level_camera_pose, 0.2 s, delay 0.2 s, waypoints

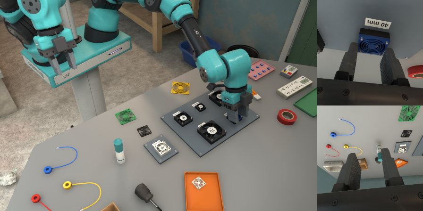R -277 475 644, 18 95 -24, 76 2 65, 36. L 274 675 637, 20 94 -27, 81 0 59, 39. Camera 1562, 0 70 71, 100 0 0
R431619411518595476576502565036 L568669409520594473581500559039

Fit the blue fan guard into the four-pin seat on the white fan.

L568665409521594472581500559031
